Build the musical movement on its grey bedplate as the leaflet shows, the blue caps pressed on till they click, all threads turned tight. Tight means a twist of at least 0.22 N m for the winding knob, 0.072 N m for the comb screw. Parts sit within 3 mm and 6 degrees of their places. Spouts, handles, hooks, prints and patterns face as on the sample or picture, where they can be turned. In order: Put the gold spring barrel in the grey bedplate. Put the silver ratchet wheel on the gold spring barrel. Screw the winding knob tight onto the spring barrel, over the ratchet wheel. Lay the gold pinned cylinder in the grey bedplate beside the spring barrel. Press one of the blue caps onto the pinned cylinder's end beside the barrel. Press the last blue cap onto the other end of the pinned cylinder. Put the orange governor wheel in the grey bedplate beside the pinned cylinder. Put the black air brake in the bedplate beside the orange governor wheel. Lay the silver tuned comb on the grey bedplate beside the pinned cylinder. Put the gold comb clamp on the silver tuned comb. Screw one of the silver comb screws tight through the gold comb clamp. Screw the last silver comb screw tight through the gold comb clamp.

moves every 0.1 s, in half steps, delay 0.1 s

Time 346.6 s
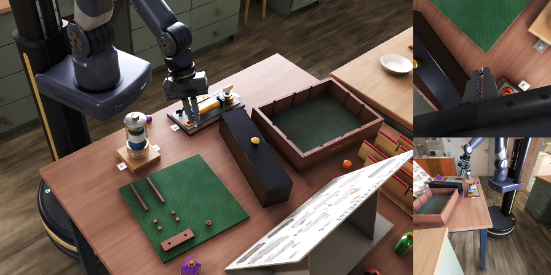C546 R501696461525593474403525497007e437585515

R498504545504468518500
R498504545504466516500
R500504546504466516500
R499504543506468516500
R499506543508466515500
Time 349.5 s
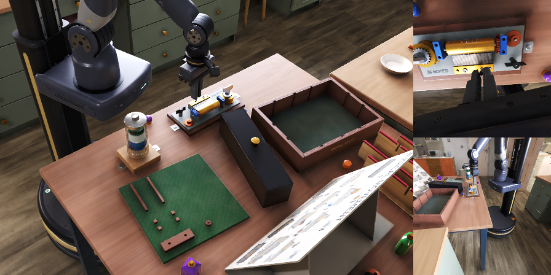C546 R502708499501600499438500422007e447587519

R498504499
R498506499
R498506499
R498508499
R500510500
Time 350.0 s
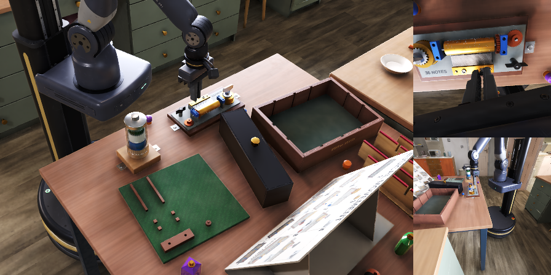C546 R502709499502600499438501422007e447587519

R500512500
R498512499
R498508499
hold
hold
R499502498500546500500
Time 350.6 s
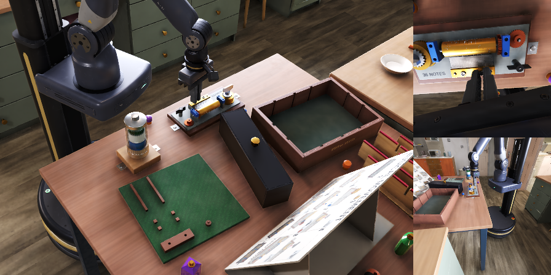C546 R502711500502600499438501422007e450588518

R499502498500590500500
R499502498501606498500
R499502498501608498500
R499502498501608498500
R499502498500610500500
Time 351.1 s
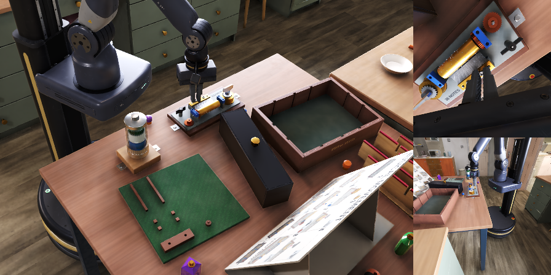C546 R502711500502600499401502484007e450588518

R497502497502610499500
R497502497502610499500
R497502497502610501500
R497502497500608500500
R497502497502610501500
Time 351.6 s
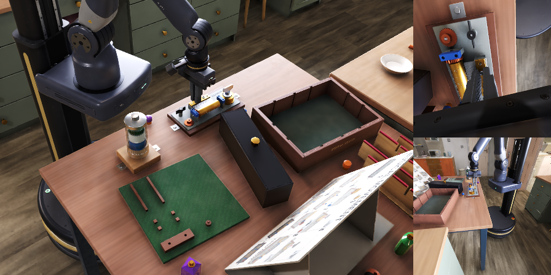C546 R502711500503600499435502576007e450588518

R496502499502612501500
R494502498502610499500
R494502498502608499500
R494502498502610501500
R496502499502612501500
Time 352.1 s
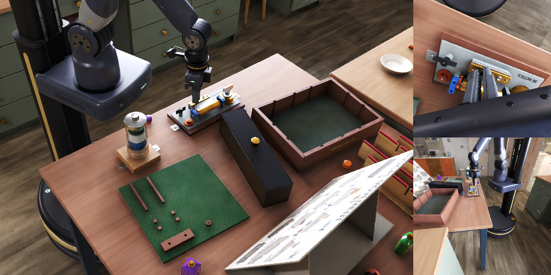C546 R502711499503600499530500595007e449588518

R496502501502610501500
R496502501502610499500
R496502501504608499500
R496502501504610499500
R496502501502610499500
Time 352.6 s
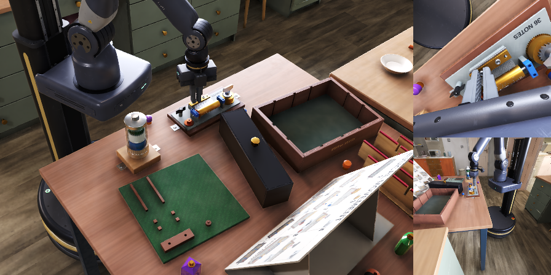C546 R502712499502600498597498524007e450588518

R498502501502608499500
R498502501502610499500
R498502501502610499500
R498502501501610498500
R498502499501610498500
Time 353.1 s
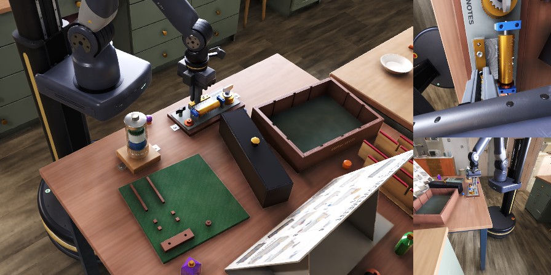C546 R502712499502600499571498429007e450588518

R500502500502610499500
R500502500502604499500
R500502500501570498500
R500502500501534498510
R500502500501512498505
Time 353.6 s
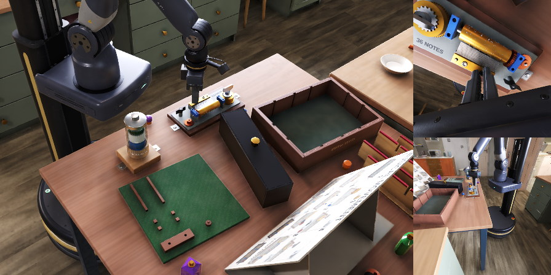C546 R502712500502600499488499401007e450588518

hold
hold
R498500499500498500500
R501498498501488502500
R501498498501470502500
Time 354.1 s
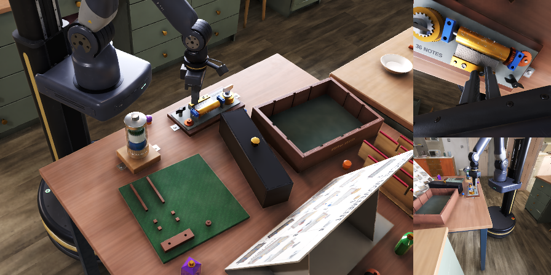C546 R502712499502600499484499401012e450588518

R501498498502438501500
R498498499500408500500
R498498499500394500500
R498500499500392500500
R498500499500392500500
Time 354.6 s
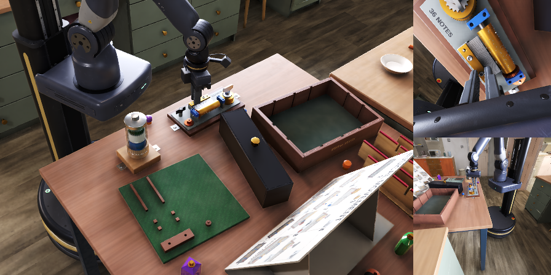C546 R502712499501600499547499412012e450588518

R498500499500392500500
R500498500500392500500
R500500500500390500500
R498500499500390500500
R498500499500392500500
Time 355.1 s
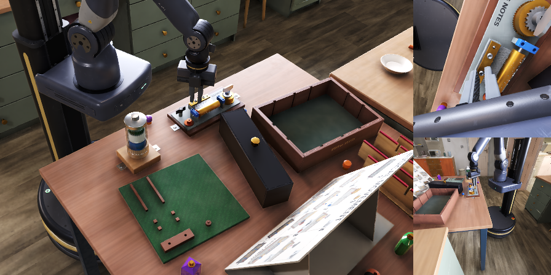C546 R502712499501600499600499494012e450588518

R498498499500390500500
R498498499500390500500
R498500499500392500500
R498500499500392500500
R500500500500392500500
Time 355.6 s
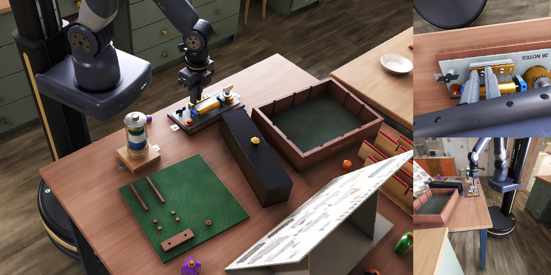C546 R502712499501600499557500582012e450588518

R500498500500392500500
R498498499500392500500
R498500499500392500500
R498500499500392500500
R501500498500390500500
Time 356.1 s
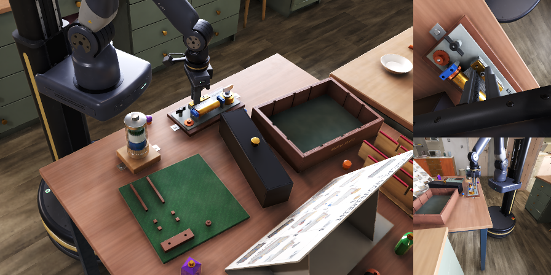C546 R502712499501600500460501592012e450588518

R499498498500392500500
R498500499500392500500
R498500499500392500500
R500500500500398500500
R500498500500438500500
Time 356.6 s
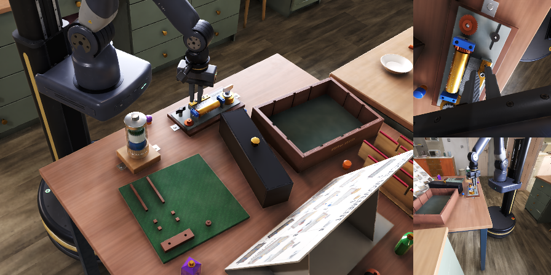C546 R502712499501600500401501512012e450588518

R498498499500478500500
hold
hold
R500500500501502498488
hold
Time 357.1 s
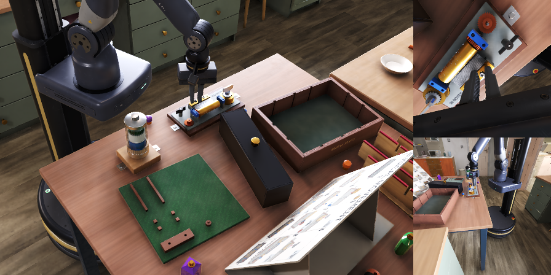C546 R502712499501600500401501484012e450588518

R498500499500500500500
hold
R498500499500508500500
R498500499500546500500
R498500499500586500500
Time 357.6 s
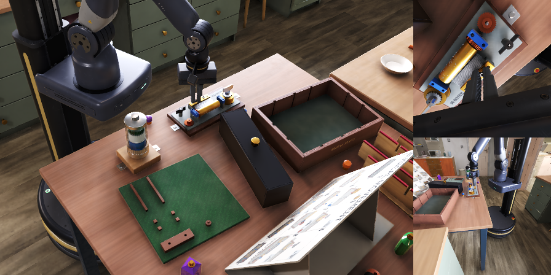C546 R502712499501600500401501487007e450588518

R498500499500606500500
R498500499500610500500
R500500500500610500500
R500500500500610500500
R501498498500610500500
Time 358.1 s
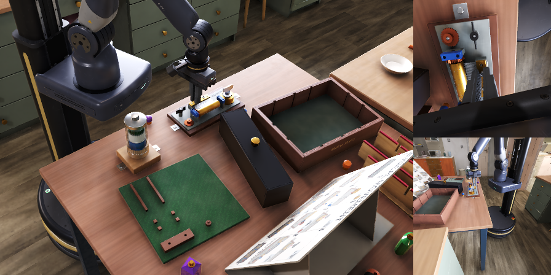C546 R502712499501600500431501572007e450588518

R501498498500612500500
R501498498500610500500
R501498498500610500500
R501498498500612500500
R501498498500608500500
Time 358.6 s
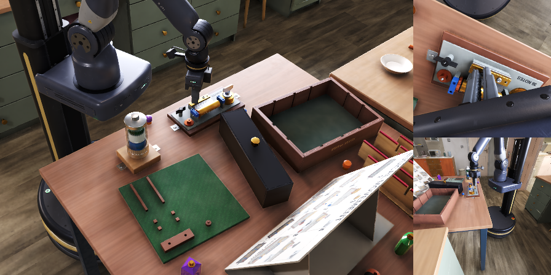C546 R502712500501600500528500596007e450588518

R501498496500610500500
R501498496500610500500
R501498496500610500500
R499498496500610500500
R499498496500608500500
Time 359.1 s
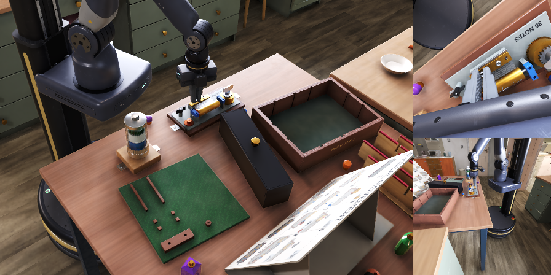C546 R502712500501600500597499525007e450588518

R499498496500608500500
R499498496500610500500
R499498496500610500500
R497498495500610500500
R497498495500610500500
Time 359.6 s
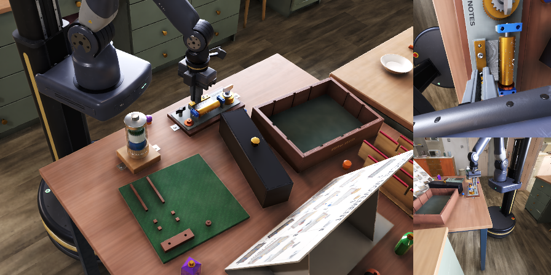C546 R502712500501600500571499430007e450588518

R497498497499610502500
R497498497499604502500
R497498497500572500500
R497498497500534500510
R497498497499510502506
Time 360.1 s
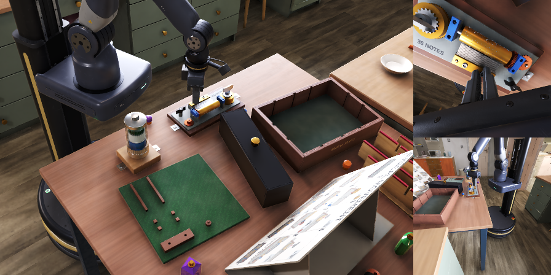C546 R502712499502600500488500401007e450588518

hold
R498500499500500500500
R498500499501498498500
R500498500500488500500
R500498500500470500500
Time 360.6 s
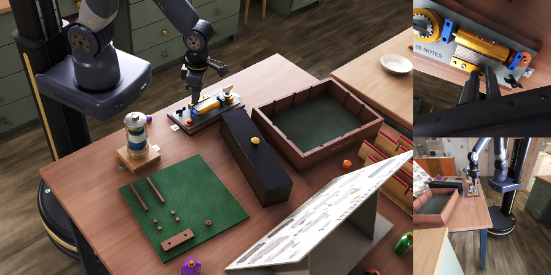C546 R502712499501600500484500401013e450588518

R498500501500438500500
R498500499500408500500
R498500499500396500500
R498500499500392500500
R498498499500392500500
